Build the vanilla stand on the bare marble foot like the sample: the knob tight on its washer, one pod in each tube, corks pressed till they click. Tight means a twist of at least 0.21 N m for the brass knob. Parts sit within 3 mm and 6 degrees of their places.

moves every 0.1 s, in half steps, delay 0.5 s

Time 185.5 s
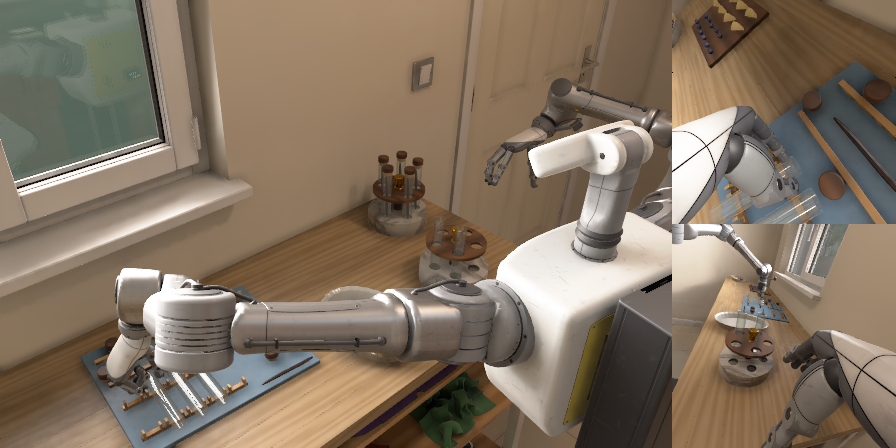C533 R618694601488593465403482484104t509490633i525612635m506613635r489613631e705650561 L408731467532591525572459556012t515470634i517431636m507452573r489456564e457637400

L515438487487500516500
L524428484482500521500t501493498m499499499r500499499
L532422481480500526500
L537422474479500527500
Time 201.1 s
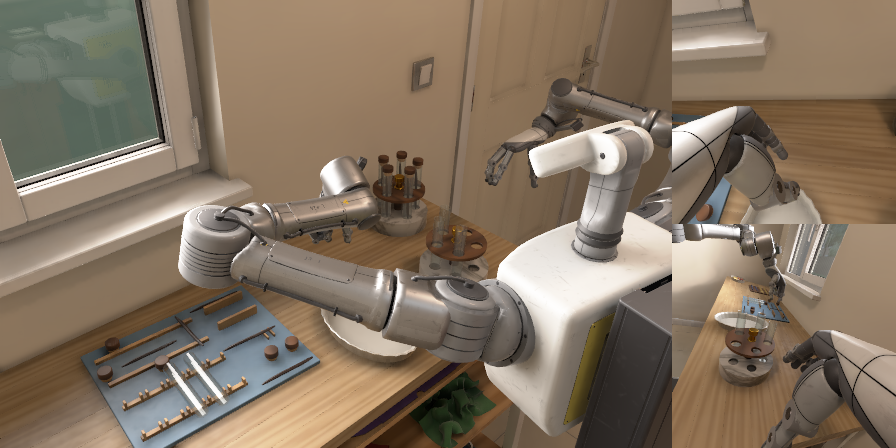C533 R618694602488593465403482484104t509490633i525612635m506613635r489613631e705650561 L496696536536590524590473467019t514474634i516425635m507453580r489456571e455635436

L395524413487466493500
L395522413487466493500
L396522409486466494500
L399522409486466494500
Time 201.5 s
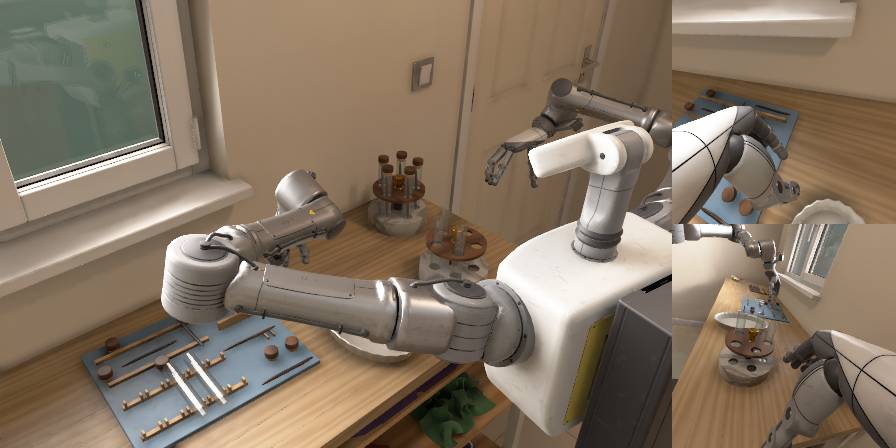C533 R618694601488593465403482484104t509490633i525612635m506613635r489613631e705650561 L473701520536590525593465493019t514474634i516425635m507453580r489456571e455634418

L399522409486466494500
L399522412487466493500
L406524416489468494500
L415526424490470496500
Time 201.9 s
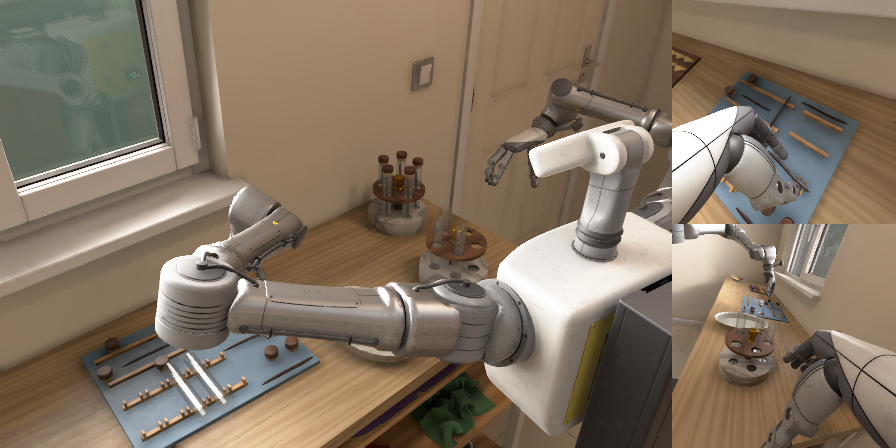C533 R618694601488593465403482484104t509490633i525612635m506613635r489613631e705650561 L451706503535590525590460518019t514474634i516425635m507453580r489456571e457633404

L435532441491478497500
L456538459493486499500
L480534480494492500500e494506514
L496524493
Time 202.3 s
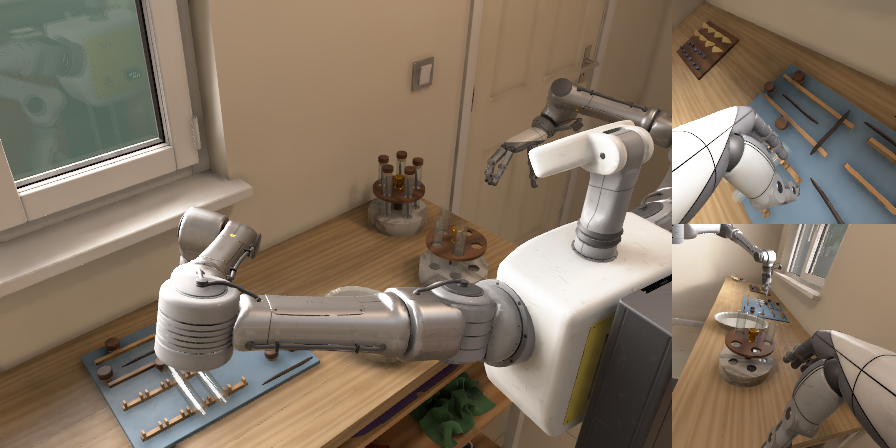C533 R618694601488593465403482484104t509490633i525612635m506613635r489613631e705650561 L427712483534591526579458545019t514474634i516425635m507453580r489456571e459634397

L503510500
hold
hold
hold
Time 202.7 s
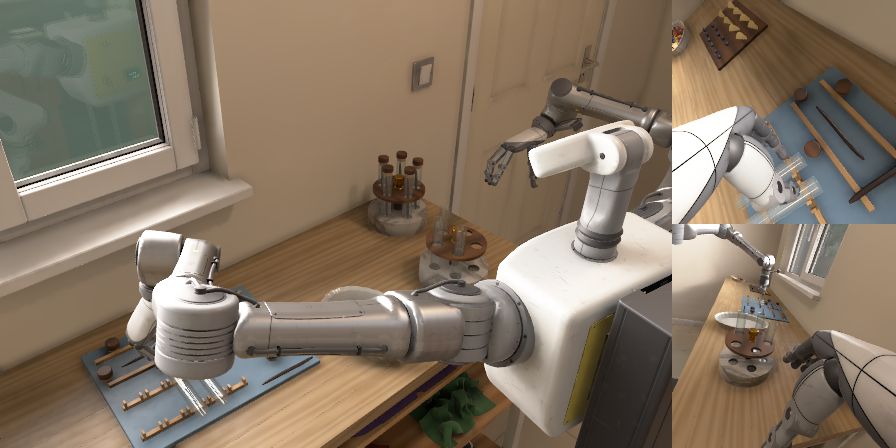C533 R618694601488593465403482484104t509490633i525612635m506613635r489613631e705650561 L417719474533591525572459556019t514474634i516425635m507453580r489456571e458636398

hold
hold
L501498501
hold
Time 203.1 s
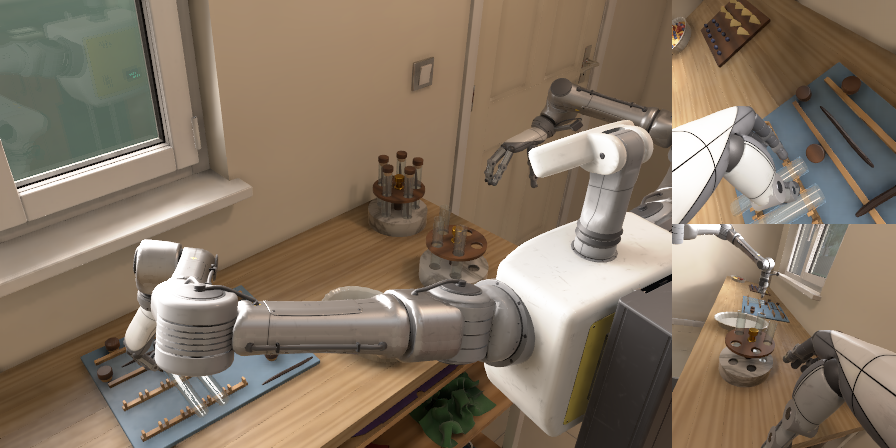C533 R618694601488593465403482484104t509490633i525612635m506613635r489613631e705650561 L417721473532591525572460557019t514474634i516425635m507453580r489456571e458636398

L503498500
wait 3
L501504499
L501510499
L501520499
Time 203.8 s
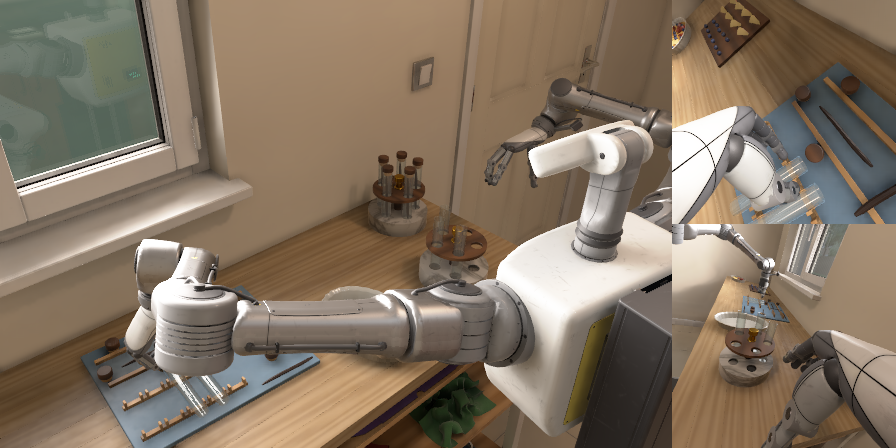C533 R618694601488593465403482484104t509490633i525612635m506613635r489613631e705650561 L417721474532591525572460557019t514474634i516425635m507453580r489456571e458636399

L501528499
L501534499
L503534497
L501524499
L503514497501502501500
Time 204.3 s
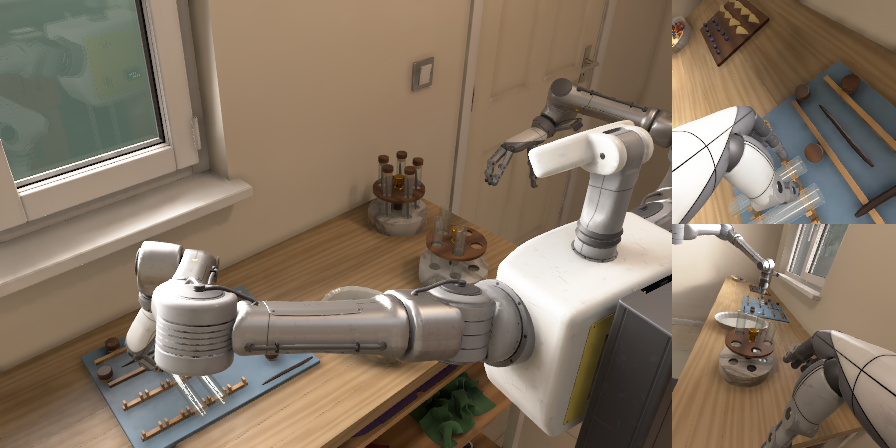C533 R618694601488593465403482484104t509490633i525612635m506613635r489613631e705650561 L417723474532591525572460557019t514474634i516425635m507453580r489456571e458637399

L501506499
hold
hold
hold
